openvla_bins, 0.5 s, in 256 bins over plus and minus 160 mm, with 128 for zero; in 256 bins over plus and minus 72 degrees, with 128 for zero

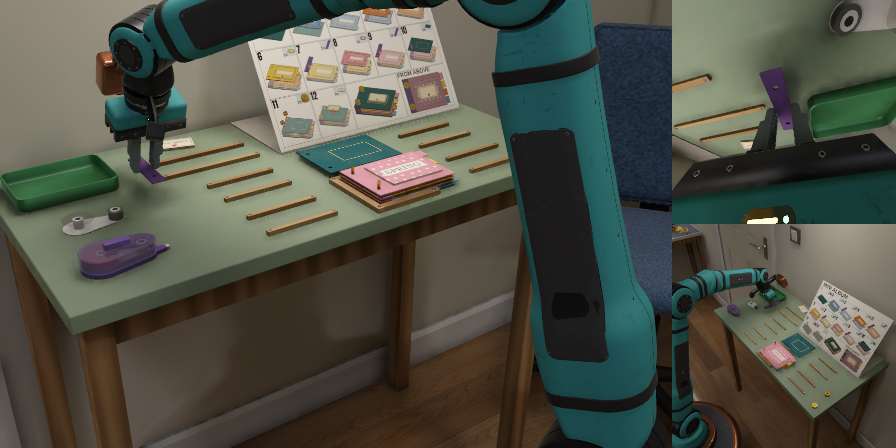R -302 -99 1257, -19 69 70, -84 25 -47, 21. Camera 1340, 0 -89 -46

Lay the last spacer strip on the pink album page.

213 120 120 128 127 128 24
